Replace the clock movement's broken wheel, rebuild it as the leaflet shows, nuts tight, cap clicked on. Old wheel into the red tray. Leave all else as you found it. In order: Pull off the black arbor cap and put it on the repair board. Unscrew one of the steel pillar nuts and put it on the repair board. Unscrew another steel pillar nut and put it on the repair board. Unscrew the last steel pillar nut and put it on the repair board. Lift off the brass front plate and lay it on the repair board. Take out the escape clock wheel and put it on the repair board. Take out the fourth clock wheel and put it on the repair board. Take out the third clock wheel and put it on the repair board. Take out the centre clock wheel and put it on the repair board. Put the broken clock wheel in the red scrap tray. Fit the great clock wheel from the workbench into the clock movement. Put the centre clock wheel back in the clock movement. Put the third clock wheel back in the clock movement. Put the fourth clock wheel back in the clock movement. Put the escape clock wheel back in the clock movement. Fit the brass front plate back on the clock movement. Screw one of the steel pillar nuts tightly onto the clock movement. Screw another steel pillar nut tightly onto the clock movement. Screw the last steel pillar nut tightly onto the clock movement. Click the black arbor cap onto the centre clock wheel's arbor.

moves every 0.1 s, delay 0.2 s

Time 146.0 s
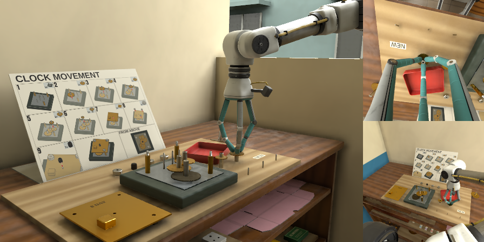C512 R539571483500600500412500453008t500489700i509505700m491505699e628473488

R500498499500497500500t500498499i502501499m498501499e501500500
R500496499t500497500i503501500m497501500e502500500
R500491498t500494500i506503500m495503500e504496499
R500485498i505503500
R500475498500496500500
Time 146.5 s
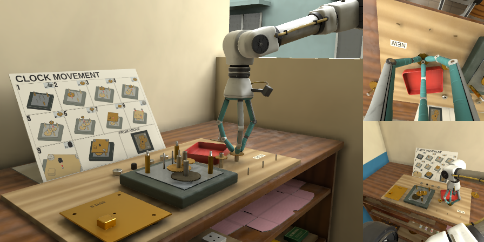C512 R539570483500600500413500450017t500485700i513507700m487507699e628473488

R500467498500491500500
R497463496500488500500
R495463493500487500500
R490468488500487500500
R486473485501487500500e487487496
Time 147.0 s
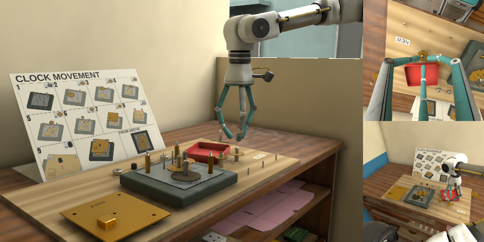C512 R539558482500600500419500441024t500482700i516509700m484509699e629468486

R481479480501487500500e482487496
R477484476500487500500e476486495
R471489470500485500500
R465494465500482500500
R457497457500478500500
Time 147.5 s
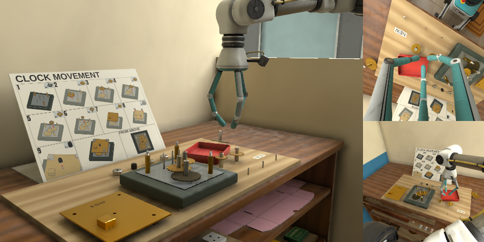C512 R531550475500600500432500427024t500482700i516509700m484509699e621463484

R451499452500475500500e445497491
R450499450500475500500e442496487
R452500452500476500500e445497485
R458502457500479500500e452501486
R465506464500482501500e461506489
